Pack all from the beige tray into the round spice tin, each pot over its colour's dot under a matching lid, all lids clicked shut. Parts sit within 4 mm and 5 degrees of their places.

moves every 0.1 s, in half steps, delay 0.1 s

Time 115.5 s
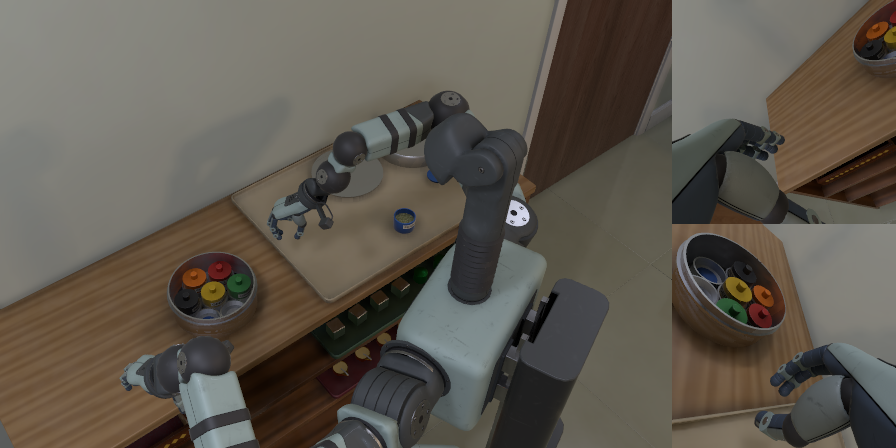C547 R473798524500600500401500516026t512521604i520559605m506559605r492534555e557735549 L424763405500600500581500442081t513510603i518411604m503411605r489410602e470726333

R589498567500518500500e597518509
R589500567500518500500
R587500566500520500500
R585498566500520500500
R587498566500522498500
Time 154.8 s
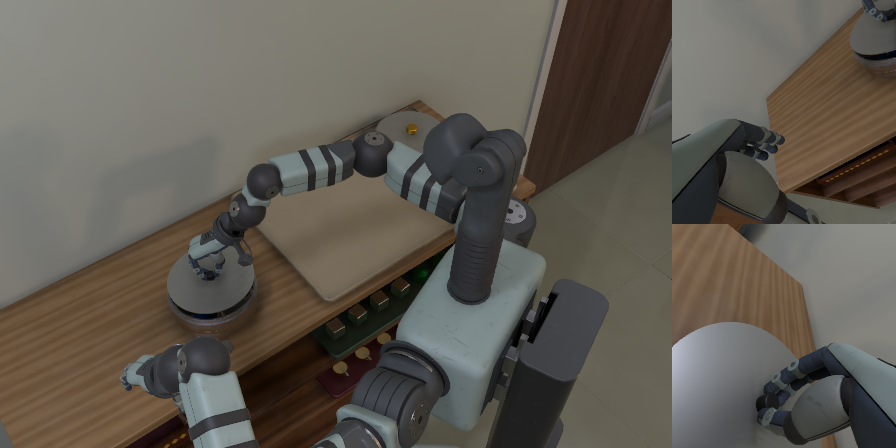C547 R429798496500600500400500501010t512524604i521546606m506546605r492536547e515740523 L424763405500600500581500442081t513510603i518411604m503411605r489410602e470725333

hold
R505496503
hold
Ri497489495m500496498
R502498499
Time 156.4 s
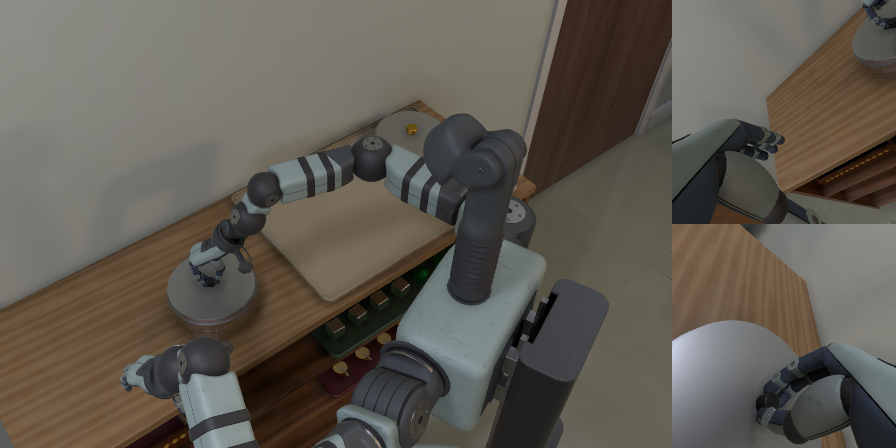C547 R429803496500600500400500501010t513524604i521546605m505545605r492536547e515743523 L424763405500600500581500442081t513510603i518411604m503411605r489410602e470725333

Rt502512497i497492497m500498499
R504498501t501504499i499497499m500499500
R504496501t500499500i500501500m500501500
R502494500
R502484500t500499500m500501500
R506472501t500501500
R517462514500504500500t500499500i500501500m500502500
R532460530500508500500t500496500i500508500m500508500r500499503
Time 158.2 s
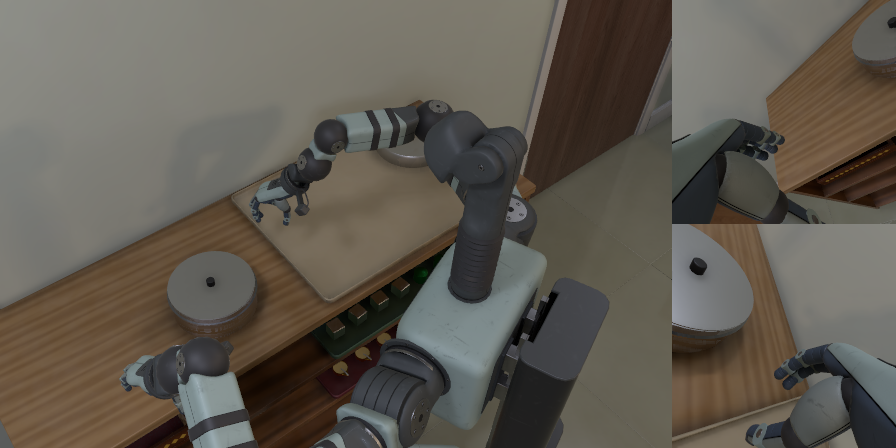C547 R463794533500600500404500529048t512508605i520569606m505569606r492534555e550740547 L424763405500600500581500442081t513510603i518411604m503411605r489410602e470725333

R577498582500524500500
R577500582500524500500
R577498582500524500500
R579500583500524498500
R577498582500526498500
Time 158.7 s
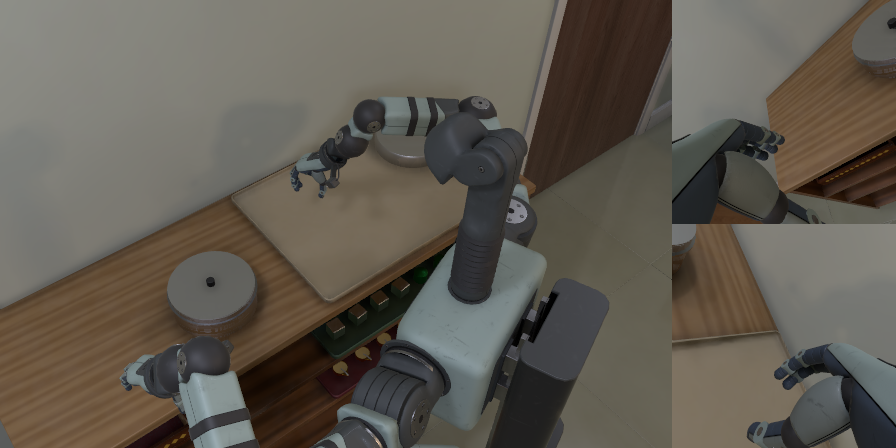C547 R484794556499600500413499549046t513510605i520569606m505569606r492534555e571741551 L424763405500600500581500442081t513510603i518411604m503411605r489410602e470725333

R577498582500526500500
R577498582500526500500
R577500581500528500500
R577500581500528500500e541510493
R577498582500528500500e534512494
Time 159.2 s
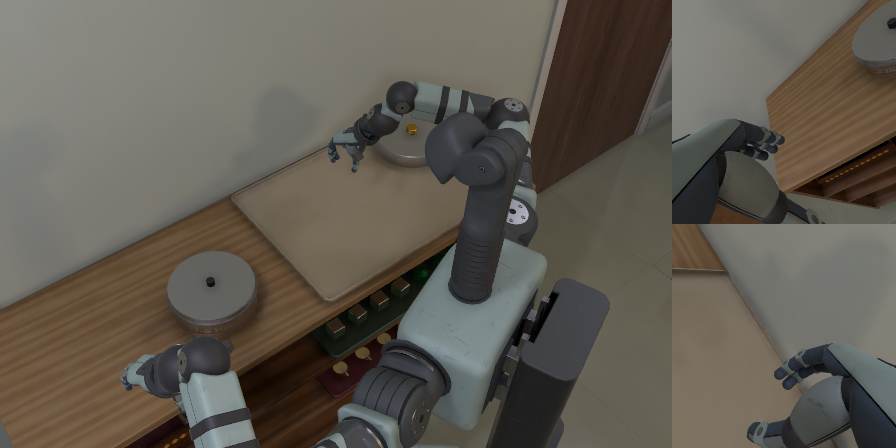C547 R504794578500600500427500569046t513510605i520569606m505569606r492534555e588742550 L424763405500600500581500442081t513510603i518411604m503411605r489410602e470725333

R577498582500528500500
R577498581502528500500
R575498580502528499500
R575498580500528498500
R575500580500528500500
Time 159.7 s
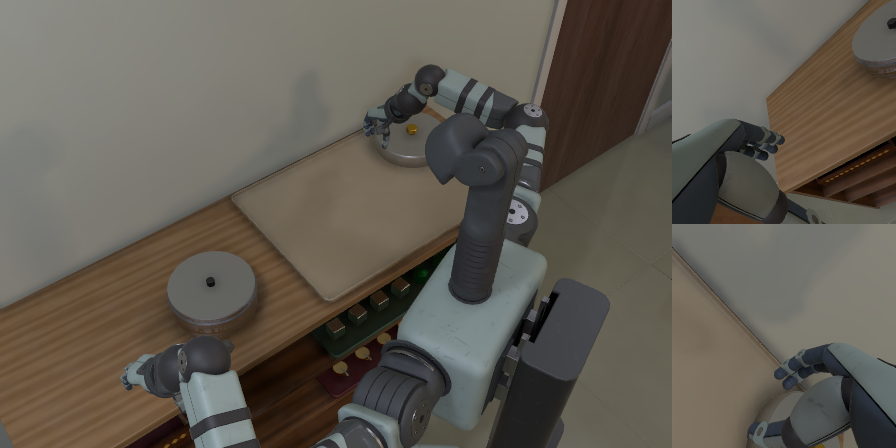C547 R525794601500600500448500585046t513510605i520569606m505569606r492534555e596743548 L424763405500600500581500442081t513510603i518411604m503411605r489410602e470725333

R577502582502528500500
R577510581502528500500
R570522575500526500500
R549536551500520500500
R526544527502512499500
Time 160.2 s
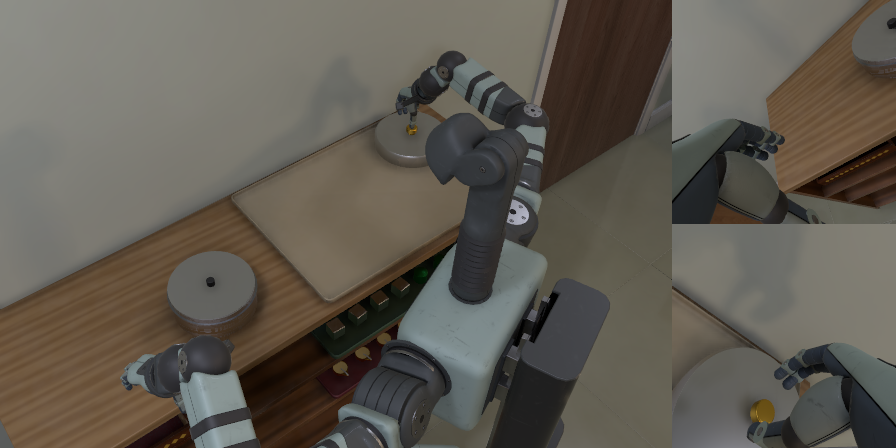C547 R545797622500600499471501596046t513510605i520569606m505569606r492534555e595743548 L424763405500600500581500442081t513510603i518411604m503411605r489410602e470725333

R510530509
R502508500502502500500
R501498496
hold
R500500498t500501500i500498500m500498500
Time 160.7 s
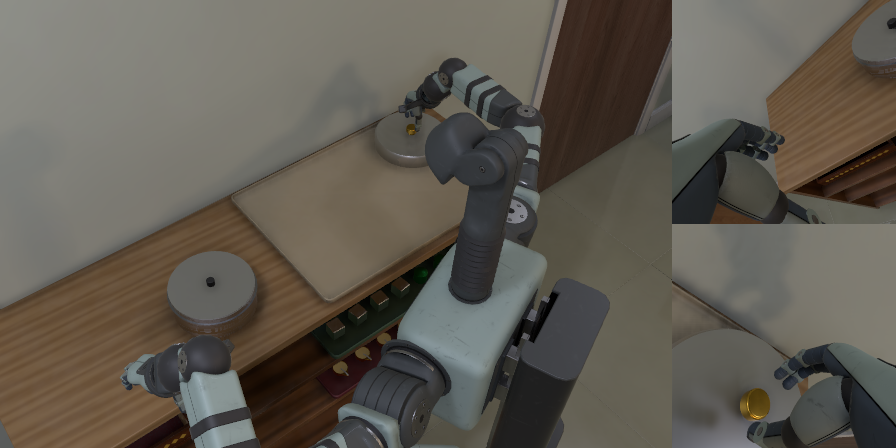C547 R548803626500600500476500597046t513510605i520569606m505569606r492534555e594745548 L424763405500600500581500442081t513510603i518411604m503411605r489410602e470725333

R499510498i500499500m500499500
R497520495t500507499i500497499m500496499
R497524495t500501500i500499500m500498500
R501524496t500501500i500499500m500499500
R501514496t501509499i500494500m500495499r500500499
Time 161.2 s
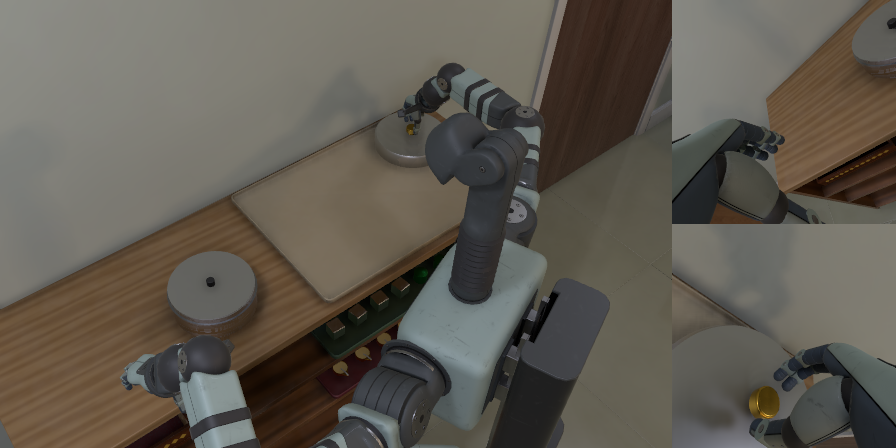C547 R548807626500600500476500597040t513514604i520566605m505566605r492534555e594745548 L424763405500600500581500442081t513510603i518411604m503411605r489410602e470725333

Rt500501500i500499500m500499500r500500501
R502498499t500504500i500498500m500497500r499500500
Rt499499500i500499500r500500501
Rt500504500i500495500m500496500
Rt500504500i500495500m500495500
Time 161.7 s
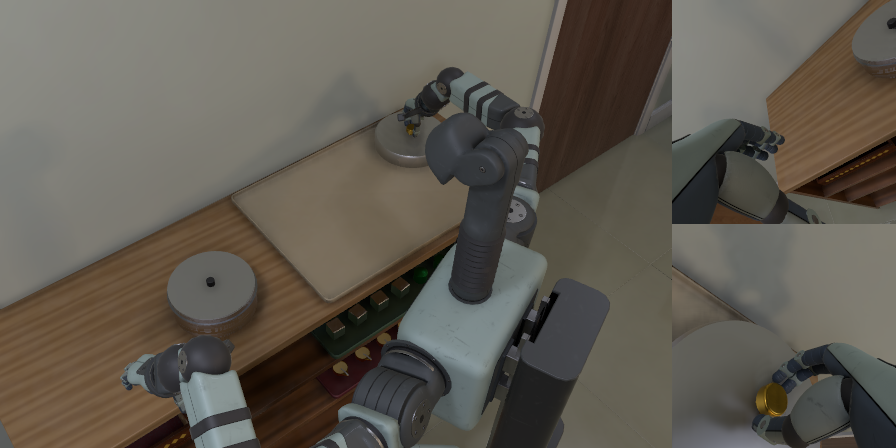C547 R548809626500600500476500597032t513518604i520562605m505562605r492534556e594746548 L424763405500600500581500442081t513510603i518411604m503411605r489410602e470725333

Rt500504500i500495500m500495500
Rt500504500i500495500m500495500
Rt500499500i500495500m500495500
Rt500503499i500498499m500499499
Rt501512497i499495498m500495498r500500498
Rt502521494i499492498m500492497
Rt502523492i498490497m500491496r500500497
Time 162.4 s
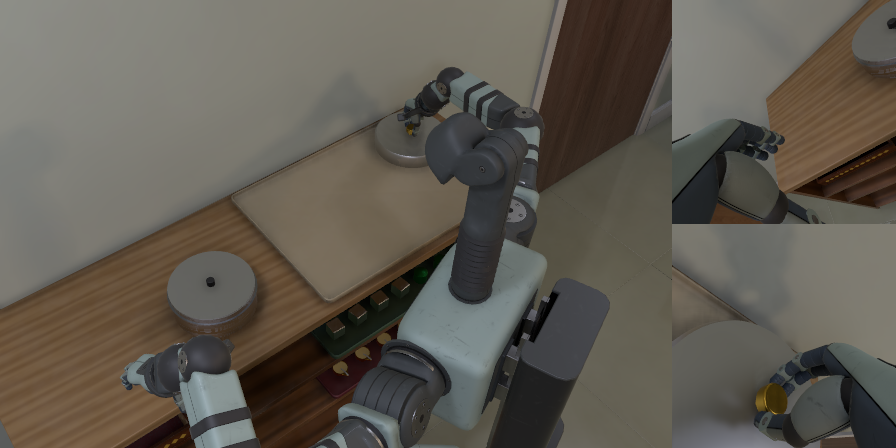C547 R548809626500600500476500597024t513521604i520557605m505556605r492534555e594746548 L424763405500600500581500442081t513510603i518411604m503411605r489410602e470725333

R500492498t502522493i498489497m500490496
R500470498500498500500r500500498
R500440498500494500500i499488497r500500498
R499410496500490500500r500500498
R493396488500488500500
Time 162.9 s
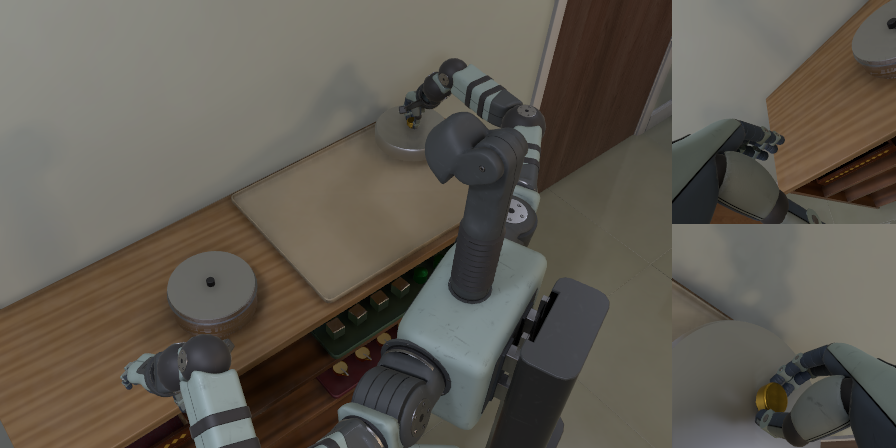C547 R548801626500600500473500596022t513522604i520557605m505556605r492534552e595744548 L424763406500600500581500442081t513510603i518411604m503411605r489410602e470725333

R466416461500482500500r500500498
R442448434500478500500
R429476419500476500500
R426490414500474500500t502522493r500501498e501508502
R426498414500472500500
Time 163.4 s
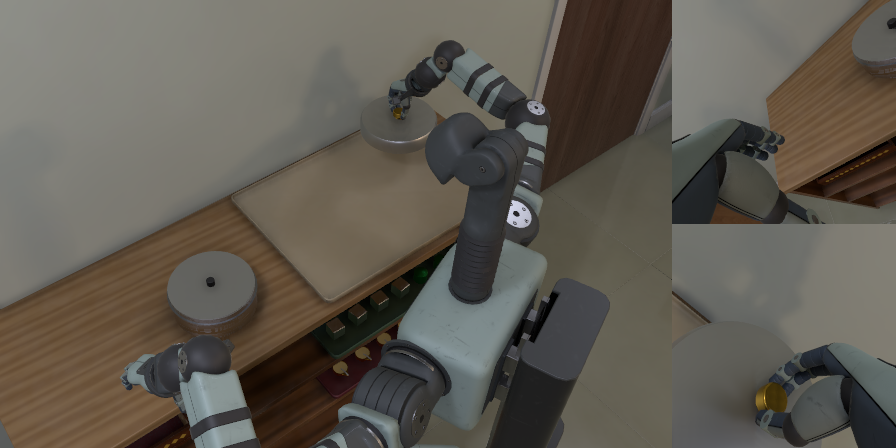C547 R533786610500600500454500589022t513522604i521557605m505556605r492534549e596741548 L424763405500600500581500442081t513510603i518411604m503411605r489410602e470725333

R426500414500472500500
R426496414500472500500
R426496414498472500500r499501499
R426498414498472500500
R426498414500472502500
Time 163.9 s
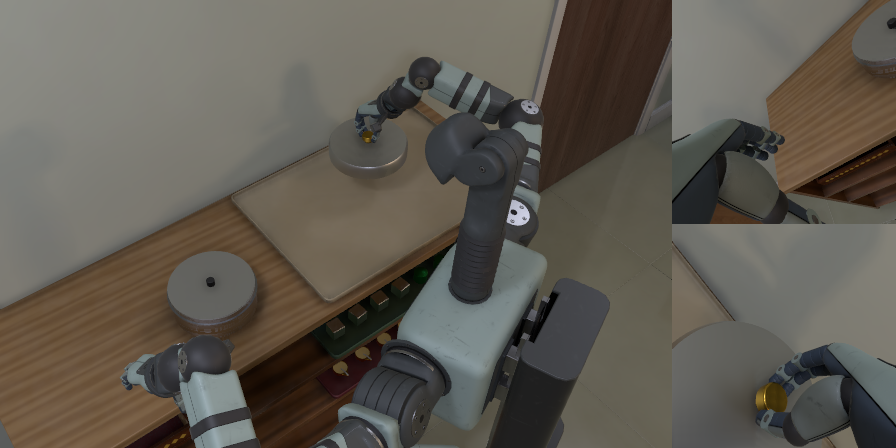C547 R515786590501600500434500576022t512522604i521557605m505556605r491536547e593741549 L424763405500600500581500442081t513510603i518411604m503411605r489410602e470725333

R426498414500472502500
R428498417500474500500
R426496416500474500500e440494508
R426496416500474500500e441500506
R426498414500474500500
